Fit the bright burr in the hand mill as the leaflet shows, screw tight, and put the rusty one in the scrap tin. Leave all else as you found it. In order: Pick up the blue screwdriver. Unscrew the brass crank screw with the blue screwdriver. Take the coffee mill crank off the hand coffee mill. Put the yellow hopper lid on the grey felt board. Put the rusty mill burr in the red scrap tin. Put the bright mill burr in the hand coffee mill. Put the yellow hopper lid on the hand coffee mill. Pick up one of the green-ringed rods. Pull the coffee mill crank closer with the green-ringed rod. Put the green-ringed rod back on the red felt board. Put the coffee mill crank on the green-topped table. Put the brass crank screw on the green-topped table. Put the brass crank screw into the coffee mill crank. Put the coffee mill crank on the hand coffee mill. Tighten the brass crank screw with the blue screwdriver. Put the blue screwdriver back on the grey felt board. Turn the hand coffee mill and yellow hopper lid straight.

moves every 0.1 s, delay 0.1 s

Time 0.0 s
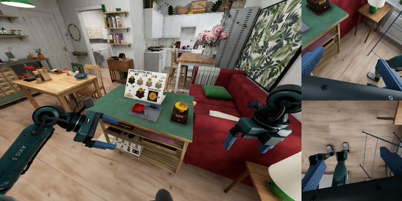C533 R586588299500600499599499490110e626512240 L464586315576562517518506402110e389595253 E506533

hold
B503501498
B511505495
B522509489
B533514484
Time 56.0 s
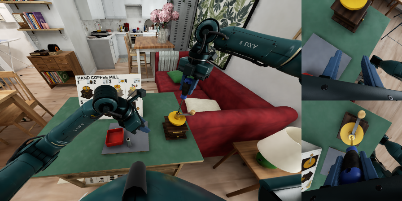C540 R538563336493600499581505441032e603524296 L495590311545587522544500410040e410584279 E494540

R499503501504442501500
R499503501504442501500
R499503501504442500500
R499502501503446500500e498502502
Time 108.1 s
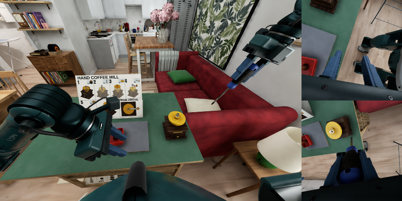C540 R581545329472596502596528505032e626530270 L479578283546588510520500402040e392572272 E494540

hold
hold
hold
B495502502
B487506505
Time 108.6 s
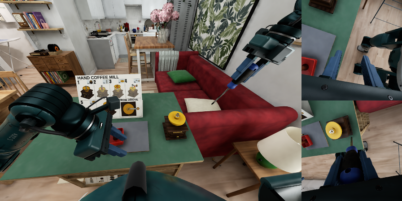C540 R581545329472596502596528505032e625530269 L479578284546588509519499402040e392572272 E494540

B477510509
L499499497 B468514513
B459518516
B452521519
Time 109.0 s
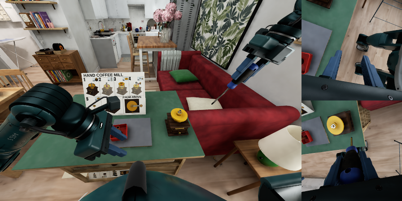C540 R581545329472596502596528505032e624529268 L479578283546588508519499402040e391572269 E494540

B446523521
B441524523
B437526524
B436527525
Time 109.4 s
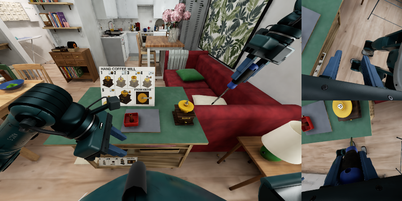C540 R581545329472596502596528505032e624529267 L479578283546588509519499402040e390572268 E494540

B436527526
B437526525
B440525524
B445523522
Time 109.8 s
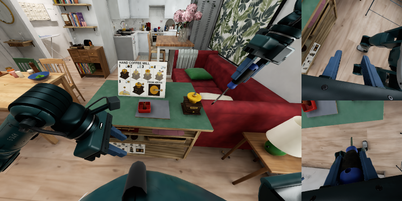C540 R581545329472596502596528505032e624530267 L479578283546588509519499402040e391572268 E494540

B450521520
B457519517
B465515514
B474511510
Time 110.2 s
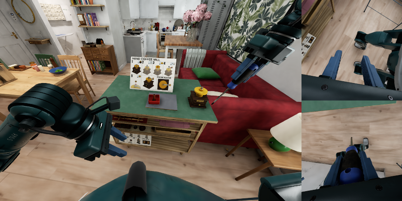C540 R581545329472596502596528505032e625530269 L479578284546588509519500402040e391572271 E494540

B483507507
B493504503
hold
hold
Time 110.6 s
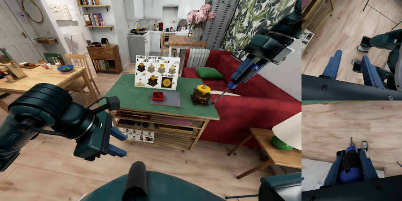C540 R581545329472596502596528505032e626530270 L479578284546588509519500402040e392572273 E494540

hold
hold
hold
hold
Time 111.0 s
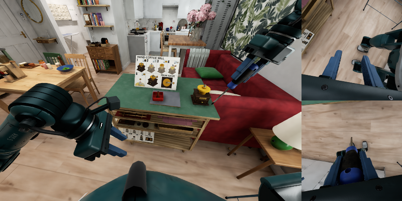C540 R581545329472596502596528505032e626530270 L479578283546588509519499402040e392572273 E494540

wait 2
R500500500
R500502502500502500500
R501507504501505500500
R502512507502508500500
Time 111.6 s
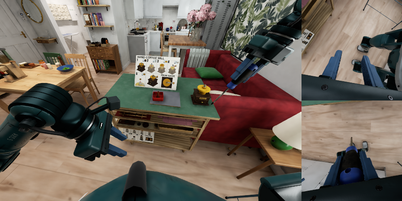C540 R581546330472596504596528503032e626530269 L479578283546588509519499402040e392572272 E494540

R503518510502511501500
R503524513502514501500
R504529515503517500500
R506534516504521500500
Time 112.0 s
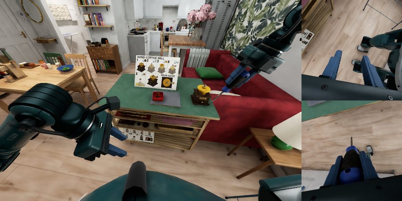C540 R582556335473595512594529484032e628533266 L479578283546588509519499402040e392572272 E494540

R508540516505524500500
R511545516506526499500
R512548515506527499500
R512548512505528498500
